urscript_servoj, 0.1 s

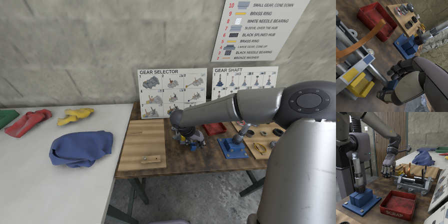R joints 140 22 34 114 -68 -78 153, 430 -149 46, 1 10 -100, -2 -100 -10, 35, tips 13 14 104, 18 62 105, 3 62 105, -11 66 102. Torso joints 659. Base. Camera 135 -8 519, 75 -6 -66, -7 -100 0
servoj([2.4454, 0.3815, 0.5980, 1.9926, -1.1919, -1.3645, 2.6770])
rq_move(143)
set_thumb([0.013, 0.014, 0.104])
set_index([0.018, 0.062, 0.105])
set_middle([0.003, 0.062, 0.105])
set_ring([-0.011, 0.066, 0.102])
set_torso([0.659])
set_base([0.000, 0.000, 0.0000])

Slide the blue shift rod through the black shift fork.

servoj([2.4919, 0.3788, 0.5989, 2.0846, -1.1819, -1.3634, 2.7279])
rq_move(147)
set_thumb([0.013, 0.016, 0.104])
set_index([0.017, 0.062, 0.105])
set_ring([-0.011, 0.064, 0.102])
